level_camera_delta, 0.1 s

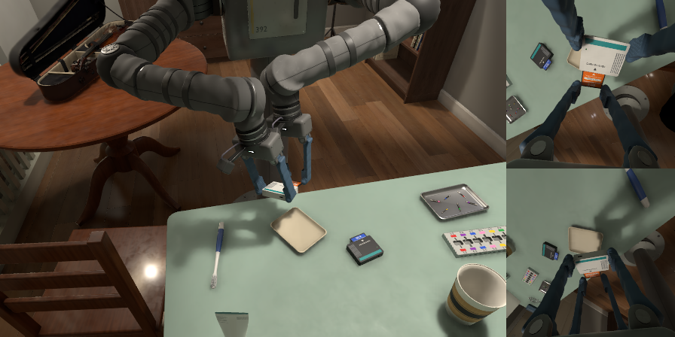R 28 566 543, 26 96 -4, -81 24 54, 69. L 85 585 609, 14 96 -23, -83 24 51, 39. Camera 713, -3 67 74, 100 4 0

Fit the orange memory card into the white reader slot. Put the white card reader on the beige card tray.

R500500500500500500489 L498499497500500500496
